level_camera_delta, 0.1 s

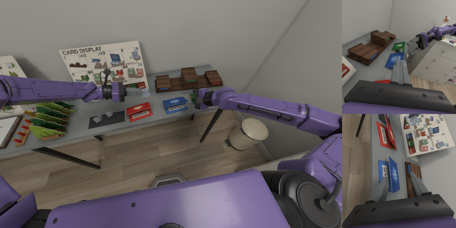R 78 461 409, -72 52 45, -19 -78 60, 59. L -155 405 406, 90 30 30, 35 -12 -93, 0. Base. Camera 577, 0 83 56, 100 0 0

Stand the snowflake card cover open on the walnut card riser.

R496523507500504498500 L496503501502496503501 B500500500
